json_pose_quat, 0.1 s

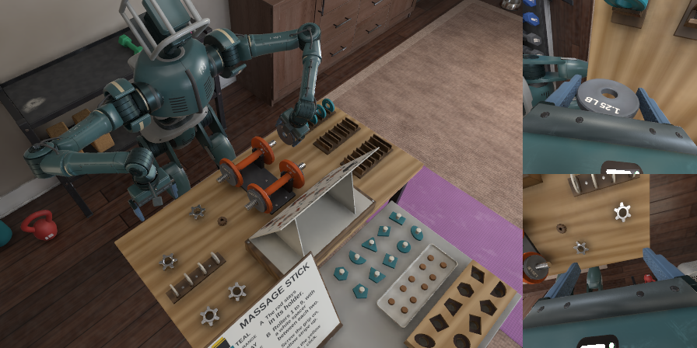R 389 -335 247, -2 0 -100, 0 -100 0, 110. L 346 259 91, -41 0 -91, 91 -1 -41, 96. Base. Camera 1085 -508 1216, -46 39 -79, 67 74 -3
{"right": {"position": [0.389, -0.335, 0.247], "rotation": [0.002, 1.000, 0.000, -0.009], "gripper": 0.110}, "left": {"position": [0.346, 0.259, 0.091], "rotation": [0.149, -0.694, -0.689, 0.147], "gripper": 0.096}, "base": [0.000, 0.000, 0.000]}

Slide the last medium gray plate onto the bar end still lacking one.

{"right": {"position": [0.389, -0.335, 0.248], "rotation": [0.002, 1.000, 0.001, -0.008]}, "left": {"position": [0.337, 0.228, 0.080], "rotation": [0.149, -0.693, -0.688, 0.153], "gripper": 0.086}}
